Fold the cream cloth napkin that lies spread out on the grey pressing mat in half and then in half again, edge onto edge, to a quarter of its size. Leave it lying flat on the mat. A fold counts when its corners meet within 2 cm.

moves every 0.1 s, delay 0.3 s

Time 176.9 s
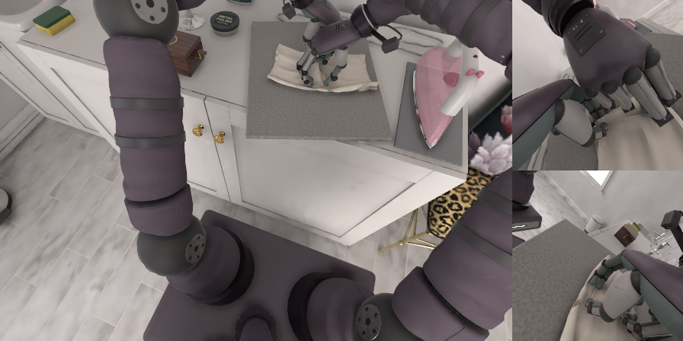C562 R543615378497600500400497508020t515525638i523560639m506560639r491532566l477532560e593550291 L544615401503600500400503509002t516467638i523450639m507450640r491467568l477468561e464546334

Rt500493502
Rt500493502m500501501
hold
Rt500502501i500496500m500496500
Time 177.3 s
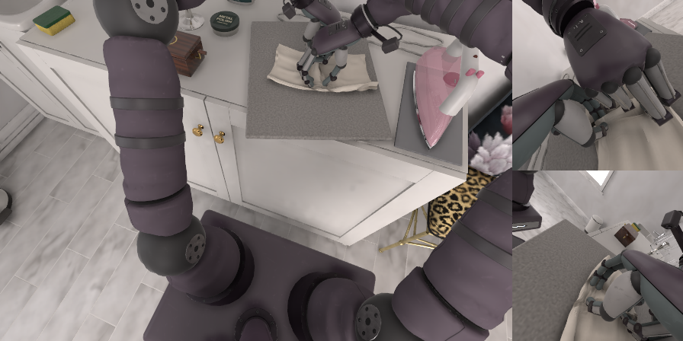C562 R542615378497600500400497508024t515524639i524563640m506563640r491532570l477531562e593550291 L544615401503600500400503509002t516467638i523450639m507450640r491467568l477468561e464546334

R501507499m500495500
Rt500503501i500496501m500495500
Rt500503500i500496500m500496500
Rt501508498i499496499m500496498r500500499l500500499
Rt502521494i498490496m499490495r500500496l500501497
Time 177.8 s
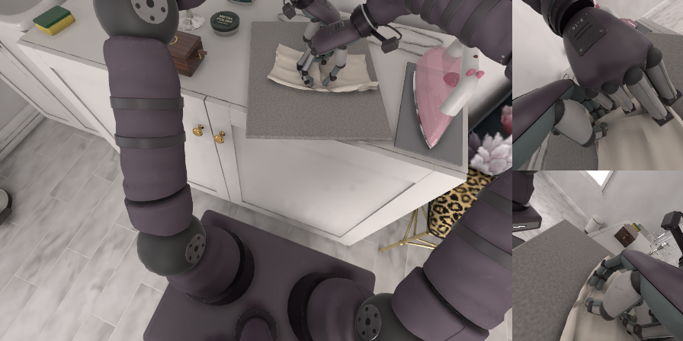C562 R543615378497600500400497508018t515525639i524559640m506558641r491532570l477531562e593550291 L544615401503600500400503509002t516467638i523450639m507450640r491467568l477468561e464546334

Rt502527491i498488495m499488494
Rt502520494i499492497m500492497r500500496l500501497
Rt500510498i499495499m500496499r500501496l500501497
Rt500505499i499497500m500498500l500501497
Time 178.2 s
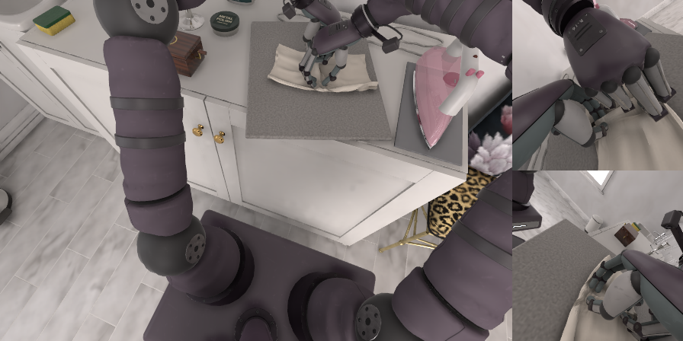C562 R543616378497600500400497508000t516536636i523552638m506551637r491532568l477532560e593551291 L544615401503600500400503509002t517467638i523450639m507450640r491467568l477468561e464546334

Rt499502501i500498501m500499501r500501497l500501497
Rt499499501i500499500m500500501r500501497l500501497
Rt499498502i501500501r500501497l500501497
Rt499497501m500501501
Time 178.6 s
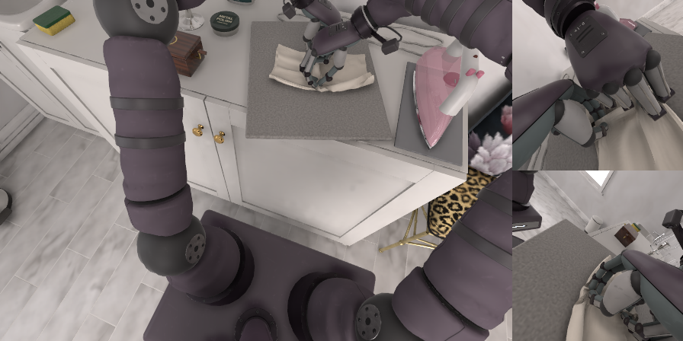C562 R543616377496600500400496508000t516538637i522551639m506550638r491533563l477533557e593551291 L544615401503600500400503509002t516467638i523450639m507450640r491467568l477468561e464546334

Rt499499501m500500501r500501500l500500501 L498506499t499502501i500500501m500501500
R500504499t499503499i499498499m500497499r500501500l500500501 L498505499t499499500i500501500m499503499r500500498l500500499
Rt500504499i499498499m500497499r500501499l500501499 Lt499495499i500503499m499505498r500500496l500499497
Rr500501498
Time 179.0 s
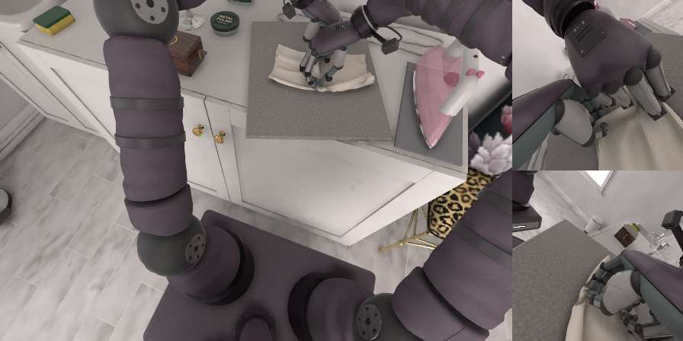C562 R542616378496600500400496508000t516537637i523550639m506550639r491535560l477534554e593551291 L544615401503600500400503509002t516467638i523450640m507450640r491467568l477468561e464546334

Rr500501498l500501498 Lt500495499r500499497l500499497
Lr500499497l500499497
L499504499i499503499r500499497l500499497
Rr500500499 Lr500499497l500499497
L499503499r500499497l500499497
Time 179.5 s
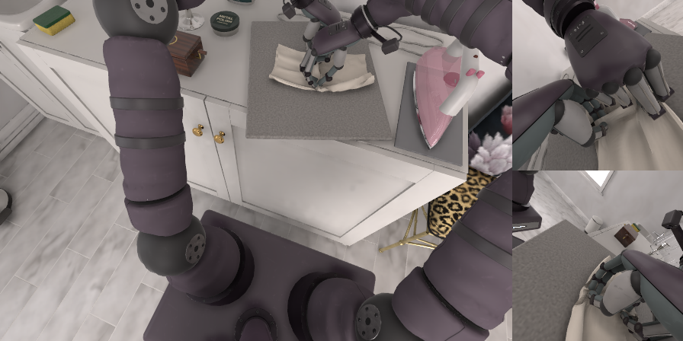C562 R542616377496600500400496508000t516537637i523551639m506549639r491536558l477536552e593551291 L544615401503600500400503509000t516466638i523450639m506451640r491466563l477467557e464546334

L499500499r500499497
L499497499r500499497l500499498
L499496499t500495499r500498498
hold
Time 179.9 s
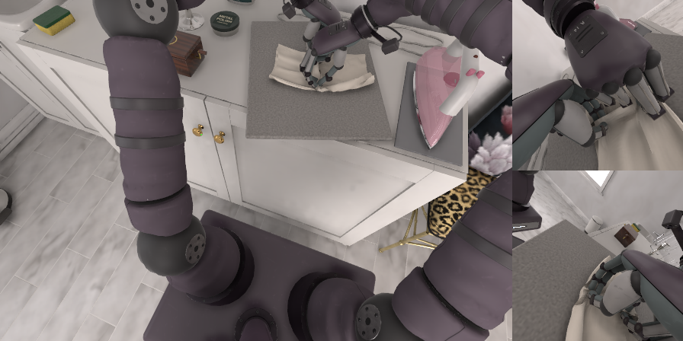C562 R542616377496600500400496508000t516537637i523551639m506549639r491536557l477536552e593551291 L544615401503600500400503509000t516466638i523450639m506451640r491465559l477465553e464546334

Lt500494499m500504499
Li499504499
hold
L501500499
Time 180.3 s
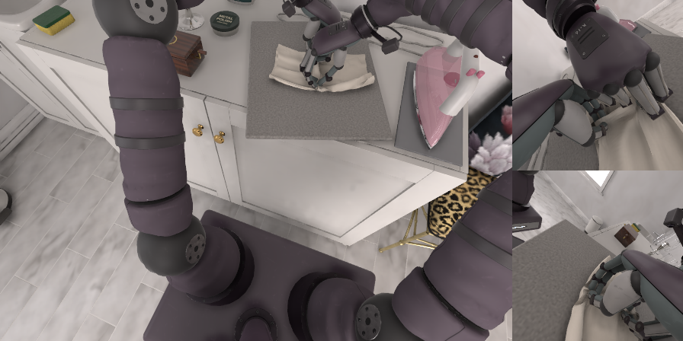C562 R542616377496600500400496508000t516537637i523551639m506549639r491536557l477536552e593551291 L544615400503600499400503509000t516466638i523450640m506452640r491463557l477465552e464546334

L503500499t499499499i500500499m500499499r500502504l500501503
L505501498t499505500i501494500m500492500r500504508l500503508
L505501498t499508501i501491501m500489501r500502507l500502508
L504501498t499509501r500503508l500501506
L503500499t500505501r500501506l500501504
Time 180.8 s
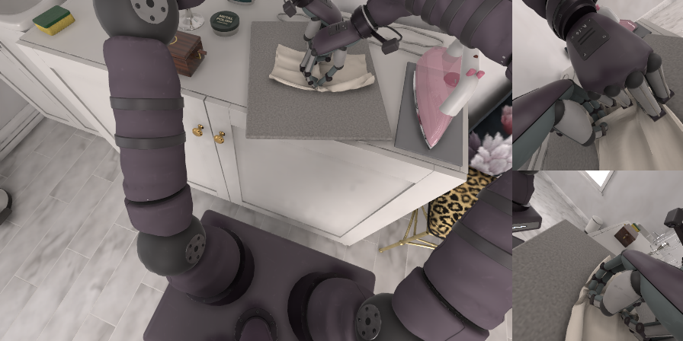C562 R542616377496600500400496508000t516537637i523551639m506549639r491536557l477536552e593551291 L545615400503600500400503509006t515469638i523447640m506448640r491466563l477467557e464546334

hold
hold
L499500499
hold
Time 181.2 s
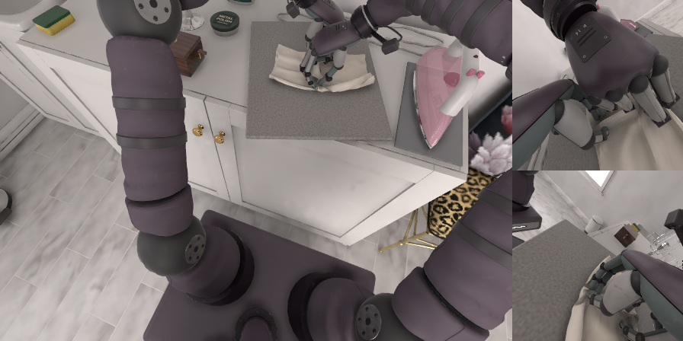C562 R542616377496600500400496508000t516537637i523551639m506549639r491536557l477536552e593551291 L546615400503600500400503509018t515475639i524442641m506441641r491468570l477468563e465546334

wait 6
L499500501500493501500t500501501
L499501502500488501500
L500502502500489501500
L500504501t499503500
L500506500
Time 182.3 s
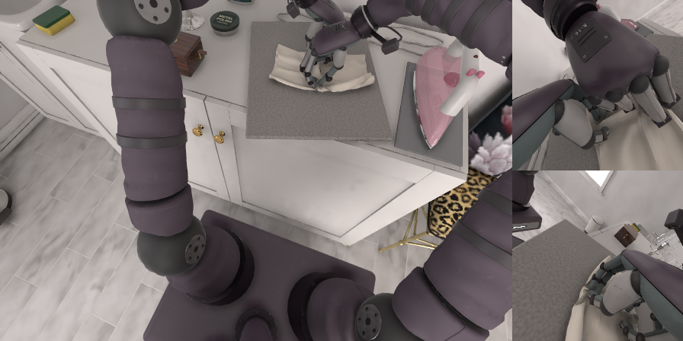C562 R542616377496600500400496508000t516537637i523551639m506549639r491536557l477536552e593551291 L546615400502600499400502505018t515474640i524442641m506441641r491468570l477468563e465545333

L499507500
hold
L499507500i500499500
hold
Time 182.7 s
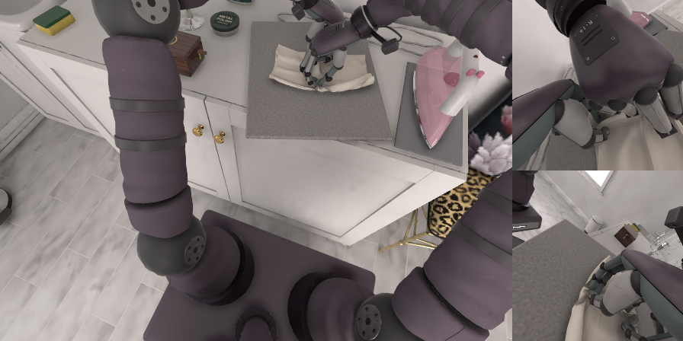C562 R542616377496600500400496508000t516537637i523551639m506549639r491536557l477536552e593551291 L546615401502600500400502498018t515475639i524442640m506441641r491468570l477468563e465544332

Lm501500500
Li500498501
Lt500498501i500503501m500504500
L497507500t500497501
L495507500t500496500i500503500
L494507500500500499500t500495499i499503499m500503499
L494507500t501488497i499507497m500506497r500500497l500499497
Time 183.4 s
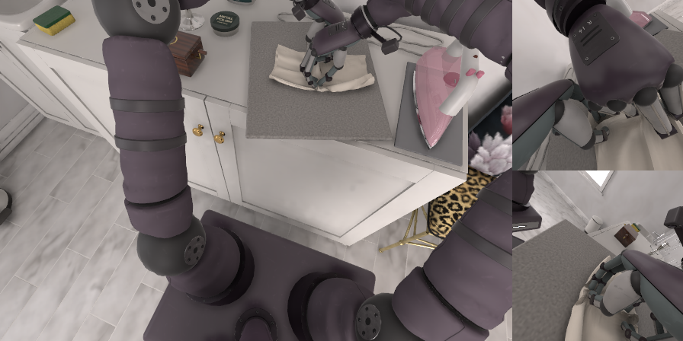C562 R542616378496600500400496508000t516537637i523551639m506549639r491536557l477536552e593551291 L546615401502600500400502498015t515474640i524443641m506445641r491468570l477468563e465544332

L495507499500500499500t501484495i498509497m500508496r500500496
L496506499t500487496l500499497
Lt500493498m500503499r500499496l500499497
Lt500496500i500502500m500502500l500499497
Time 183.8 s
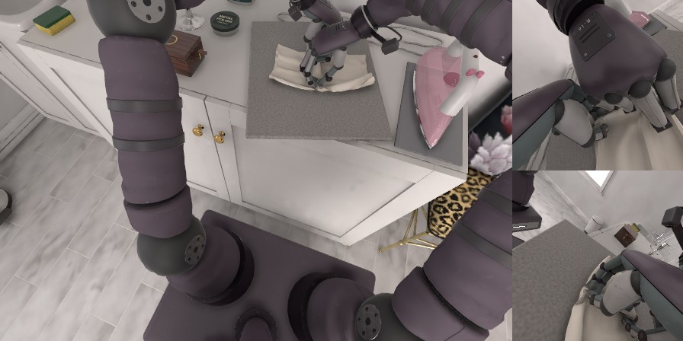C562 R542616378496600500400496508000t516537637i523551639m506549639r491536557l477536552e593551291 L544616401503600500400503497000t516464637i523449639m506450638r491468567l477467560e463544332

L499505499500500500500t500498500i500501500m500501500r500499497l500499497
Lt500500501i500501501m500500501r500499497l500499497
Lt499501501r500499497l500499497
Lt499502501i500500501
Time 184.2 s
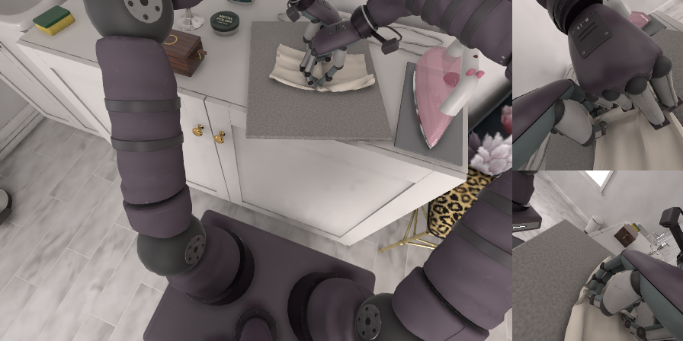C562 R542616377496600500400496508000t516537637i523551639m506549639r491536557l477536552e593551291 L544615401504600500400504497000t516464637i523449639m506450639r491466564l477466557e463544331

L500505499t499505501i501497501m500497501r500501501l500501501
L502506499500501501500t499510501i501492501m500492501r500502506l500502505
L504506499500502501500t499513502i501489501m500489501r500502508l501503507
L505505499t499513502i501488502m500489501r500501507l500501506
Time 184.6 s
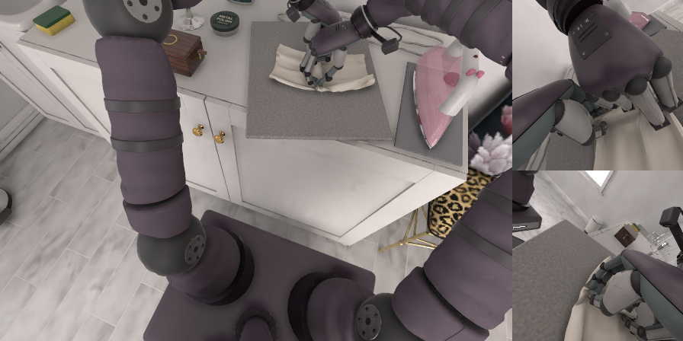C562 R542616377496600500400496508000t516537637i523551639m506549639r491536557l477536552e593551291 L544615401504600500400504497001t516465638i523450639m506449640r491466562l477466555e463544331

L504505499499502501500t499514502i501490502m500491501l500501504
L504505499t499514502i501492502m500494501
L503506500500501501500t499513503i501493502
L502506500500501501500t500512503i501493502
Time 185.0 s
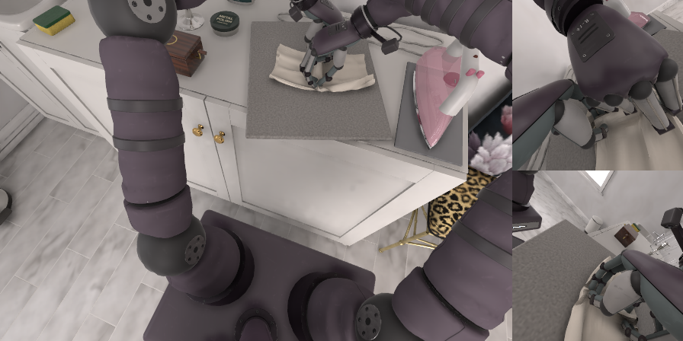C562 R542616377496600500400496508000t516537637i523551639m506549639r491536557l477536552e593551291 L546615401503600500400503499017t515472638i523441640m506438640r491468570l478468562e464544332

L500506500t500511502
hold
Li500497501m500501500
Lt500500501i500501500
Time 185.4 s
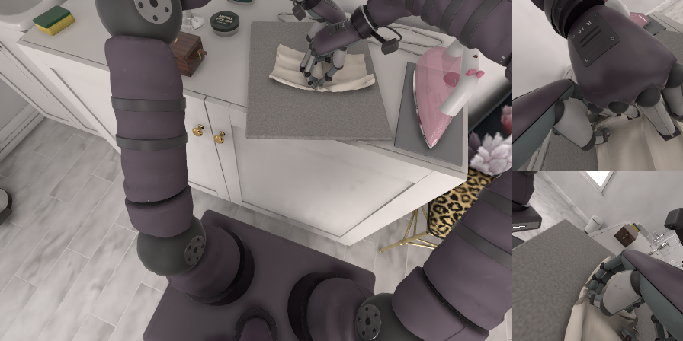C562 R542616377496600500400496508000t516537637i523551639m506549639r491536557l477536552e593551291 L547615401502600500400502500027t515478639i524436641m506435641r491468570l478469563e466545333

Lt500493499i499504499m500503499r500500498l500499498
L498506500t501489498i499506498m500505498r500500496l500500497
L499503499t500489498l500500497
L500499499500501500500t500492498r500499496l500499497
L500497498500504499500t500497500i500500501r500499496l500499497
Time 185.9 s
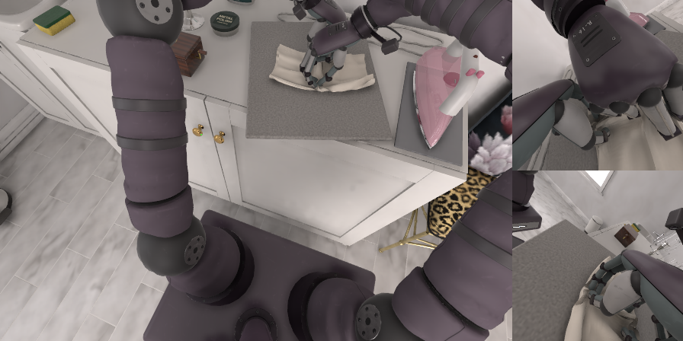C562 R542616377496600500400496508000t516537637i523551639m506549639r491536557l477536552e593551291 L547615401501600500400501500021t516475639i523439640m506438640r491468568l478468561e466545333

L498496498500507499500t500501501m500500501l500499497
L497498498500507499500t499503501m500499501r500499497l500499497
L498501498500505500500m500500501r500499499
L499504498500503500500r500500501l500500501
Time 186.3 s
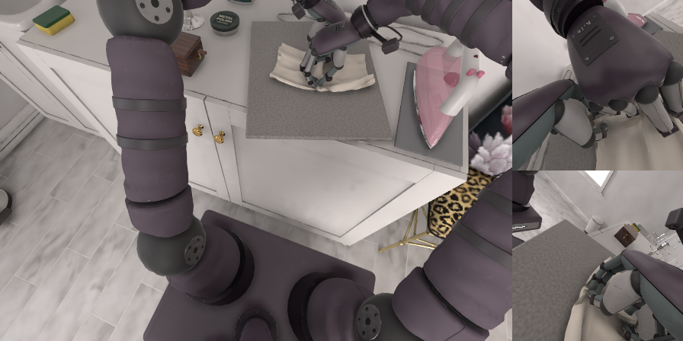C562 R542616377496600500400496508000t516537637i523551639m506549639r491536557l477536552e593551291 L546615400502600500400502506014t516470638i523441640m506441639r491467563l478467557e465545333

L499505498t500501501r500500503
L499506499t500502501r500501503l500501503
L499507499m500499501r500501503l500501503
L500508499r500501503
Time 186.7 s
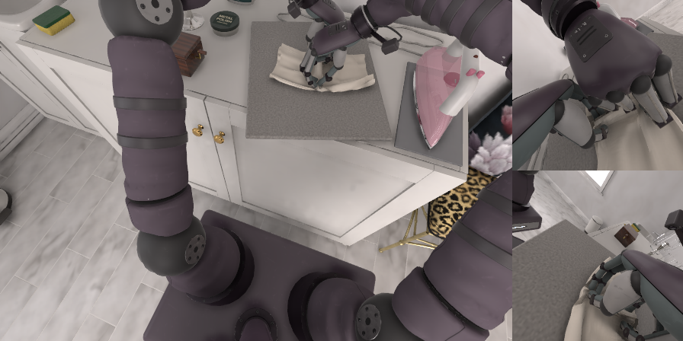C562 R542616377496600500400496508000t516537637i523551639m506549639r491536557l477536552e593550291 L546615400502600500400502509015t515471638i523442640m506441640r491466563l478467557e465546334

Ll500500502
hold
Li501499501r500500501l500500501
hold
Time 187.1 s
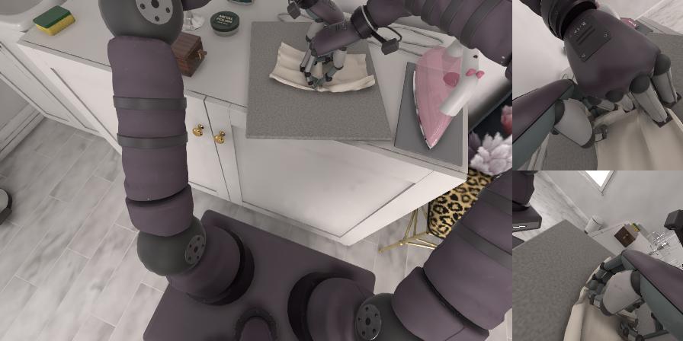C562 R542616377496600500400496508000t516537637i523551639m506549639r491536557l477536552e593551291 L546615400502600500400502509015t515471639i523442640m506440640r491467567l478468560e465546334

Lr500500501
Lt500501501i500500501m500501500l500500501
L501508499t501493499i499503499m500504498r500500499l500500499
L504508499t501484496i499508497m500508496r500499497l500499497
L506508499t502478493i498511496m499511495r500499496
L507507498t502482494m499508497r500499496l500499497
L506505498t501488497i499505499m500504499r500499497l500499497
Lt501491498i500503500m500502500r500499497
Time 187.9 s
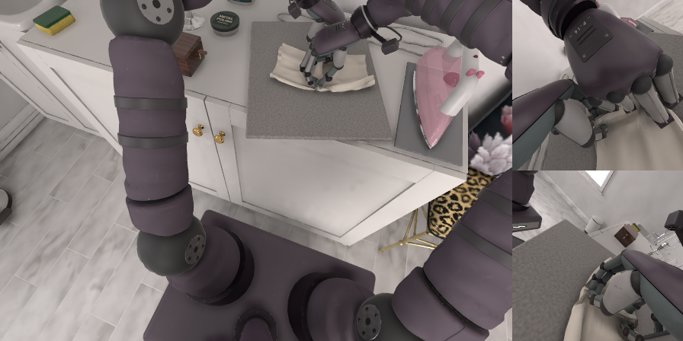C562 R542616378496600500400496508000t516537637i523551639m506549639r491536557l477536552e593551291 L547616401502600500400502509003t515464637i523447638m506446638r491467566l478467559e466547335

Lt501494499i500502500m500501501r500499497l500499497
Lt501496500m500500501r500499497
Lt500498500i500500501m500499501r500499497l500499497
Lt500500501i501499501m500498501r500499498
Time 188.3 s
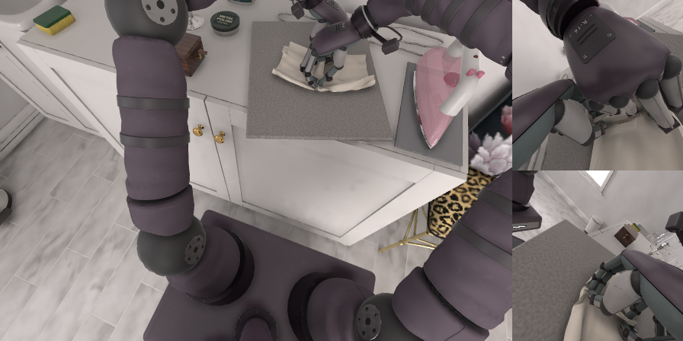C562 R543616377496600500400496508000t516537637i523551639m506549639r491536557l477536552e593551291 L548616400502600500400502509000t515463637i522449638m506449638r491465562l478466555e467547335

Lt500501501r500500501l499500500
Lt500502501i501498501m500498501r500501503l500501503
Lr500502504l500502504
L501506499t500502501i500498501r500502504l501502504
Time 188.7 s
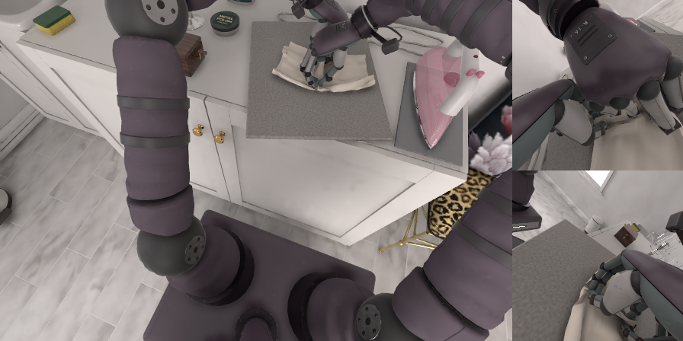C562 R543616377496600500400496508000t516537637i523551639m506549639r491536557l477536552e593551291 L548615400502600500400502509002t515465638i523449639m506447639r491464559l477465552e467547335

Lr500501504l500501503
Lt500502501r500501503l500501503
Lt500500501r500501502
Lt501496500i500501500m500502500l500500501
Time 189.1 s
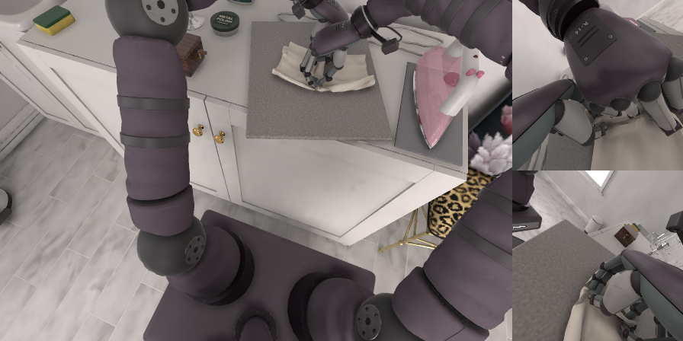C562 R543616377496600500400496508000t516537637i523551639m506549639r491536557l477536552e593551291 L548615400502600500400502509003t515465638i523449639m506446640r491467563l478467557e467547335

L500505499t501493498i500502499m500503498r500499497l500499497
Lt501493498m500504498
Lt501493498i500502499m500503499r500499497
Lr500499497l500499497
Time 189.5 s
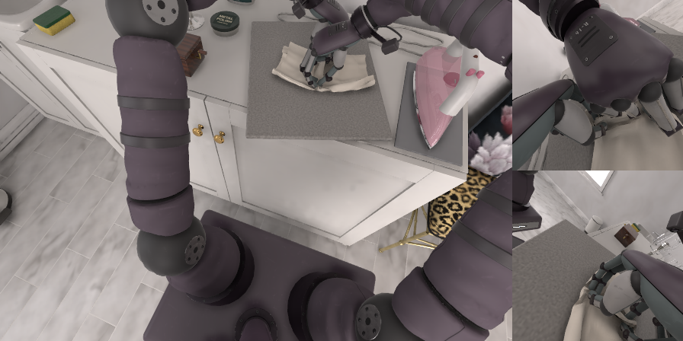C562 R543616377496600500400496508000t516537637i523551639m506549639r491536557l477536552e593551291 L548615400502600500400502509001t515465638i523449639m506448639r491467565l478467558e467547335

Lm500501500r500499497
Lr500499497l500499497
R500502500 L501504499r500499497l500499498
R500498500 L501500499r500499498
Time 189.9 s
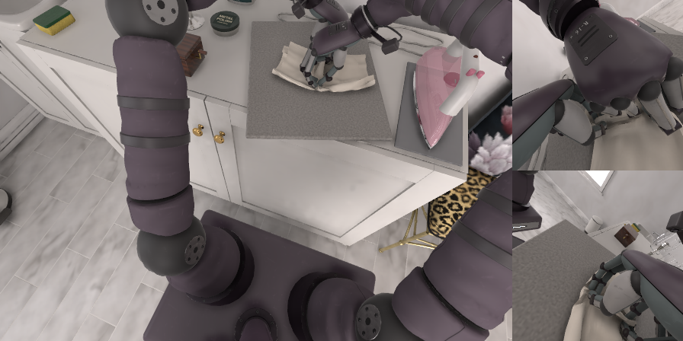C562 R543616377496600500400496508000t516537637i523551639m506549639r491536557l477536552e593551291 L548615400502600500400502509000t515464638i523449639m506449639r491465561l478466554e467547335

R500493500 L501495498r500499499l499499499
R500485499i500497499 L500487498i499502500
R499478499 L499479498
R499474499 L499474499t500495499i499503499m500502499
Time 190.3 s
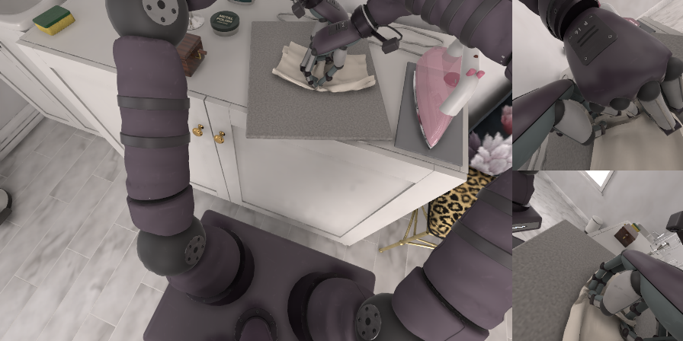C562 R543615378496600500400496508000t516538637i523551639m506549639r491536557l477536552e593551291 L548615400502600499400502510000t516463638i523449639m506449639r491464558l477465552e467547335

R499475499t500504499m500498499 L499475499
R500483499 L499482500
R500492499 Lt501495499
Li500504499
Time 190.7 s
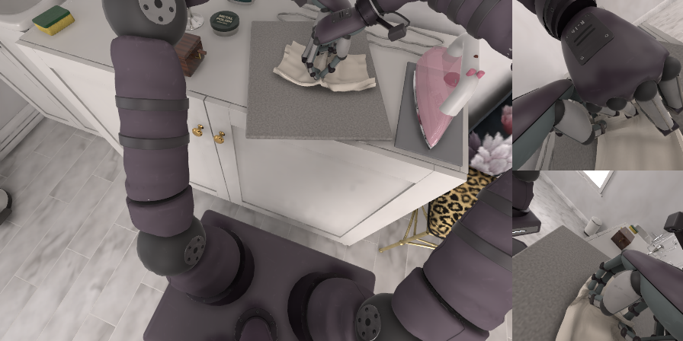C562 R542607377496600500400496508000t516538637i523551639m506549639r491536557l477536552e591549290 L548607400502600500400502509000t515462638i523449640m506449639r491464558l477465552e467545333

Ri499496499 Lt501494498
Lm500503499
hold
Rt500505499
R499499499
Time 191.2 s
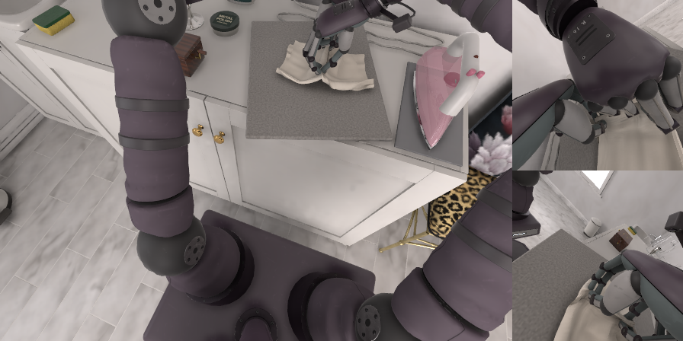C562 R542605377496600500400496508000t516537638i523550640m506548639r491536557l477536552e591549290 L548605400502600500400502509000t516462638i524449640m506449639r491464558l477465552e467545333

R496497499 L494497499
R492495499m500497500 L488495499
R489493498 L482493499
R487493498 L482493499
R491494498t500506499i499495499 L487494500
L494497499
hold
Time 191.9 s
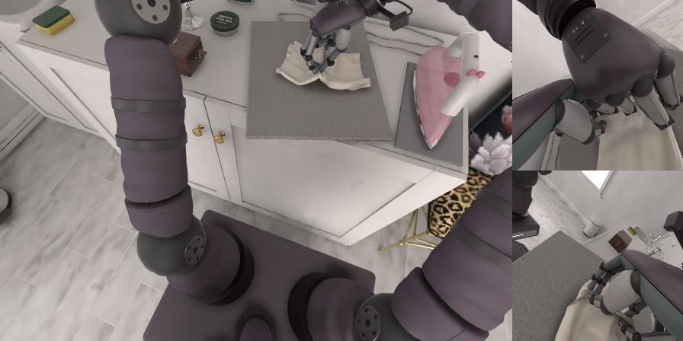C562 R539603377496600500400496508000t516537638i523550640m506548640r491536557l477536552e590548290 L543603400502600500400502509000t516462638i524449640m506449639r491464558l477465552e464544331

R500500499t500507498i499494498m500496498
hold
hold
L500499499
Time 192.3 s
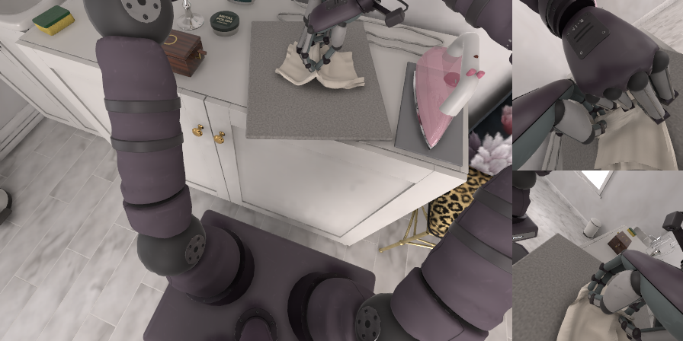C562 R538603377496600500400496508000t516537639i524550641m506547640r491536557l477536552e589548290 L541603400502600500400502509000t516462638i524449640m506449639r491464558l477465552e463543331

Rt500508497
L500498499
hold
Rt500508498
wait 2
R500491499 L500491499
R500482499m500496498 L499483499
R499470499 L497472499
R497463499 L495466499
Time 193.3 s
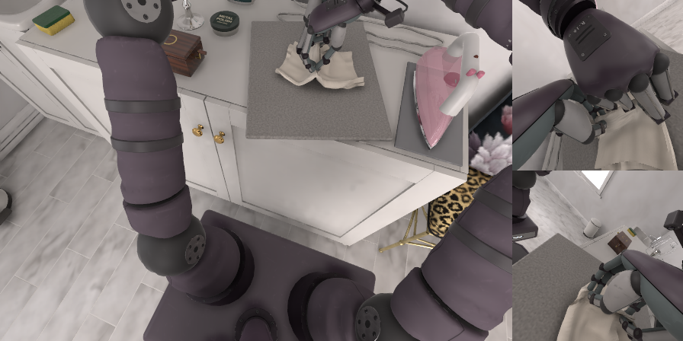C562 R538602377496600500400496508000t516537639i524550641m506547640r491536557l477536552e589548290 L541602400502600499400502509000t516462638i524449640m506449639r491464558l477465552e463543331

R493460500 L490462501
R489461502 L484464502
R482464503 L478468503
R478467504 L474472503
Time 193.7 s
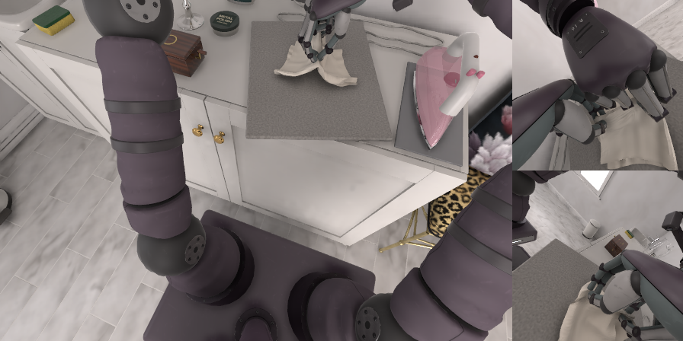C562 R537590377496600500400496508000t516537639i524550641m507547640r491536557l477536552e586546290 L539591400502600500400502509000t516462638i524449640m506449639r491464558l477465552e464542329

R478474504 L475478503
R482481503 L480485502
R490489501 L488492501
R496495500
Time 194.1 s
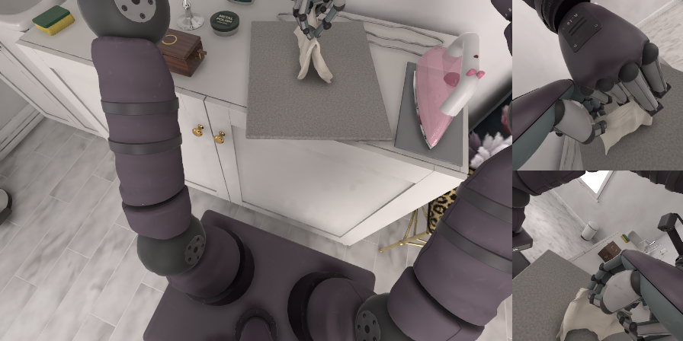C562 R530578379496600500400496508000t516537639i524550641m507547640r491536557l477536552e579547294 L531580402502600500400502509000t516462638i524449640m506449639r491464558l477465552e462542329

hold
hold
hold
hold
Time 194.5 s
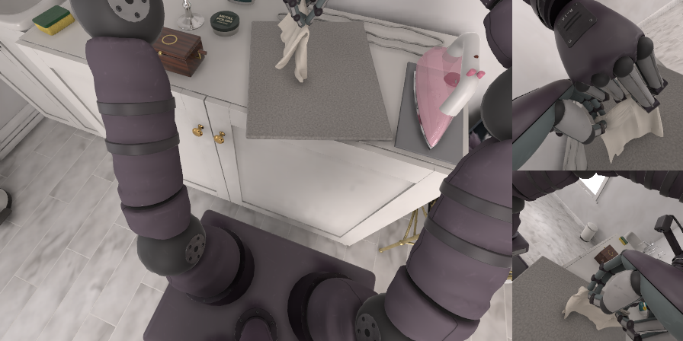C562 R527576380496600500400496508000t516537639i524550641m507547640r491536557l477536552e576547296 L528579402502600500400502509000t516462638i524449640m506449639r491464558l477465552e461542328

hold
hold
hold
hold
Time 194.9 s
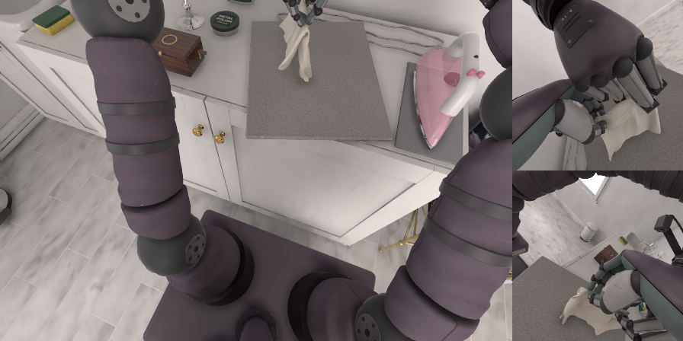C562 R527576380496600500400496508000t516537639i524550641m507547640r491536557l477536552e576547296 L528579402502600500400502509000t516462638i524449640m506449639r491464558l477465552e461542328

hold
hold
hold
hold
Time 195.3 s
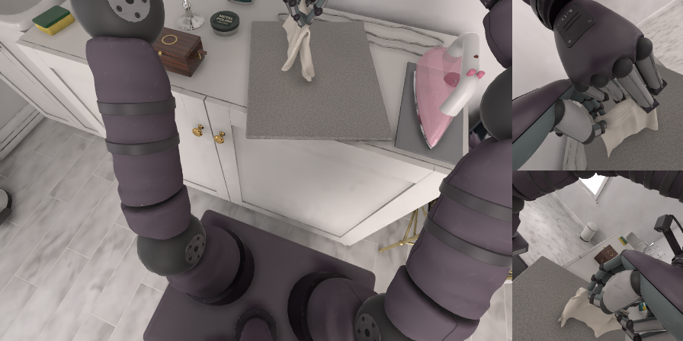C562 R527576380496600500400496508000t516537639i524550641m507547640r491536557l477536552e576547296 L528579402502600500400502509000t516462638i524449640m506449639r491464558l477465552e461542328

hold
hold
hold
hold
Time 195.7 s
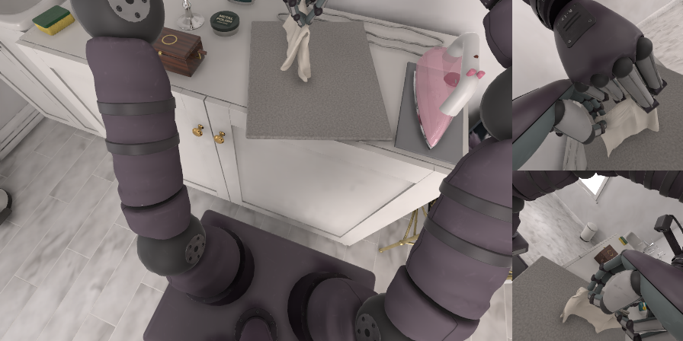C562 R527576380496600500400496508000t516537639i524550641m507547640r491536557l477536552e576547296 L528579402502600500400502509000t516462638i524449640m506449639r491464558l477465552e461542328

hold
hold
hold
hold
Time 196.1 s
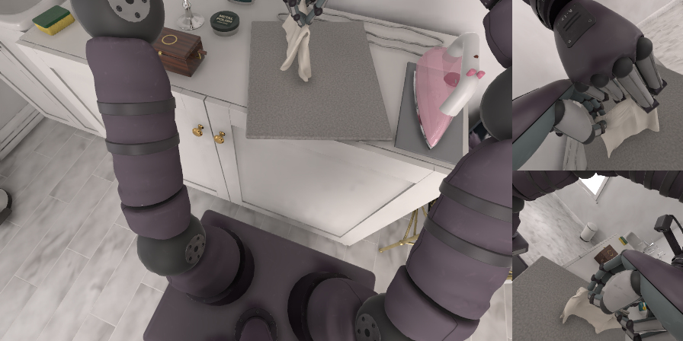C562 R527576380496600500400496508000t516537639i524550641m507547640r491536557l477536552e576547296 L528579402502600500400502509000t516462638i524449640m506449639r491464558l477465552e461542328

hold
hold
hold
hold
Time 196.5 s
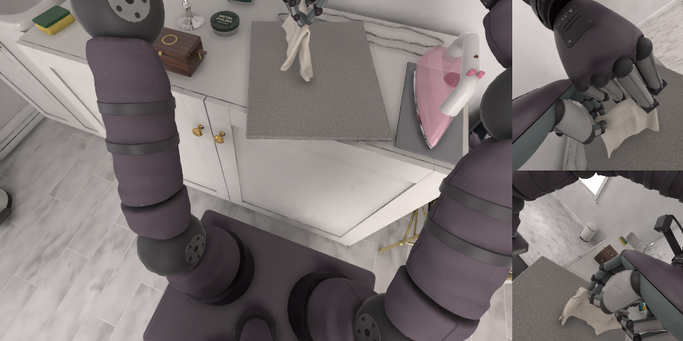C562 R527576380496600500400496508000t516537639i524550641m507547640r491536557l477536552e576547296 L528579402502600500400502509000t516462638i524449640m506449639r491464558l477465552e461542328

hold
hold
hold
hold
